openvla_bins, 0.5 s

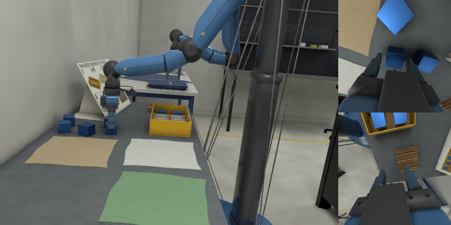R 22 -195 1544, -8 97 24, -100 -7 -3, 53. L -242 45 1165, -7 97 24, -20 -25 95, 70. Base. Camera 1193, 7 -97 -25

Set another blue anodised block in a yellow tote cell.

128 128 128 128 128 128 143 127 129 128 128 128 128 80 128 128 128
